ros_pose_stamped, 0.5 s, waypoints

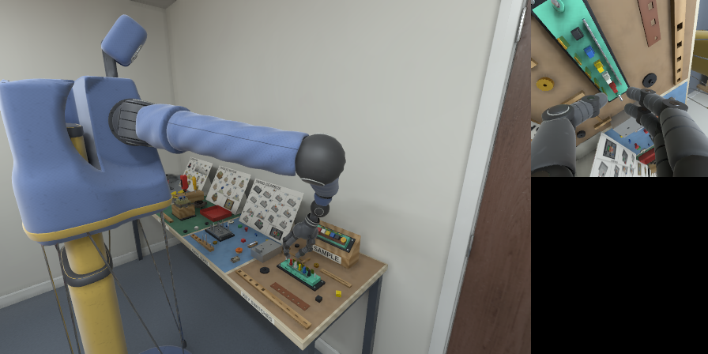R 575 -431 89, -16 40 -90, -81 46 35, 29, tips 0 -32 178, 15 20 178, -15 19 178. Base. Camera -179 -1102 720, 64 72 -26, 75 -67 -1
pose: {position: {x: 0.5750, y: -0.4313, z: 0.0888}, orientation: {x: -0.470, y: 0.854, z: 0.221, w: 0.027}}
gripper: {position: 0.0290}
thumb: {thumb_x: 0.0000, thumb_y: -0.0318, thumb_z: 0.1777}
index: {index_x: 0.0152, index_y: 0.0201, index_z: 0.1783}
middle: {middle_x: -0.0152, middle_y: 0.0193, middle_z: 0.1781}
base: {forward: 0.0000, left: 0.0000, turn_left: 0.000}

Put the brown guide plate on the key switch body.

pose: {position: {x: 0.5436, y: -0.4483, z: 0.1059}, orientation: {x: -0.704, y: 0.710, z: 0.010, w: -0.002}}
gripper: {position: 0.0189}
thumb: {thumb_x: 0.0000, thumb_y: -0.0218, thumb_z: 0.1767}
index: {index_x: 0.0152, index_y: 0.0199, index_z: 0.1786}
middle: {middle_x: -0.0152, middle_y: 0.0197, middle_z: 0.1782}
base: {forward: 0.0000, left: -0.0001, turn_left: -0.001}
